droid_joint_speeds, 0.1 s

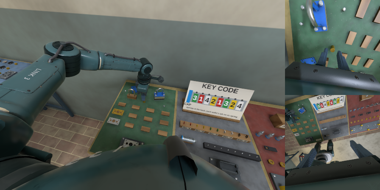R joints 161 46 -121 98 -42 109 -133, 336 -245 1371, 0 0 -100, 0 -100 0, 110. L joints 86 21 -111 72 93 -67 -39, 536 117 905, 1 -1 -100, -100 0 -1, 30. Torso joints 481. Base. Head 14 48. Camera 106 19 1407, 65 16 -74, 24 -97 0

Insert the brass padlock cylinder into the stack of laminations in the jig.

[0.00, 0.00, 0.00, 0.00, 0.00, 0.00, 0.00, 0.00, -0.08, -0.04, 0.00, -0.09, -0.03, 0.05, -0.04, 0.74, 0.000, 0.000, 0.000, 0.00, 0.00, 0.00]
